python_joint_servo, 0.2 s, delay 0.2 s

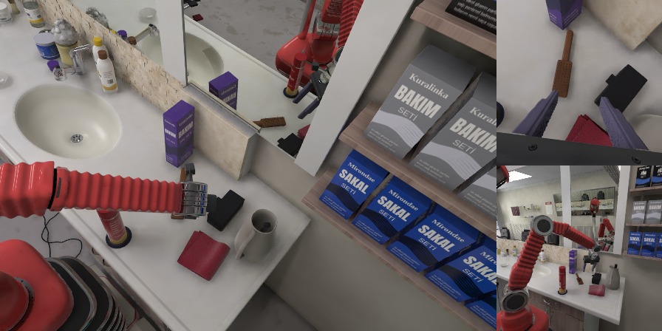R joints 33 17 100 31 59 -88, 561 -208 1002, 35 30 -89, 64 -77 0, 74. Camera 203 -542 1853, 56 28 -78, 62 -77 17
arm.servo_j([0.578, 0.294, 1.740, 0.542, 1.033, -1.541])
arm.gripper.move(0.074)

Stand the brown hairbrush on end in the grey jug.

arm.servo_j([0.376, 0.330, 1.758, 0.199, 0.981, -1.179])
